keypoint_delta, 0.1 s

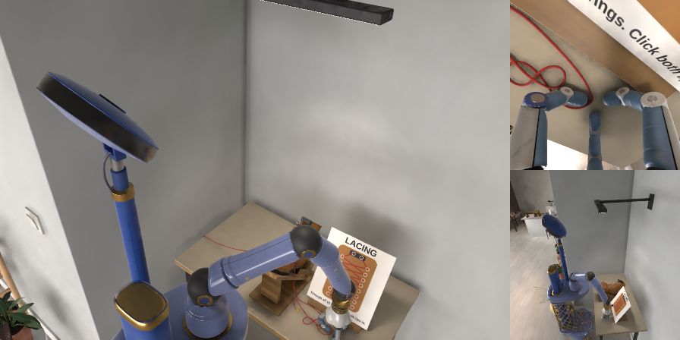R 322 1373 916, -1 100 0, 84 1 -55, 26, tips 0 -21 132, 18 10 133, -19 10 133. Base. Camera 2174, 1 57 82, 100 -2 0

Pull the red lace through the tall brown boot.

R500502500t500500500i501500500m500500500
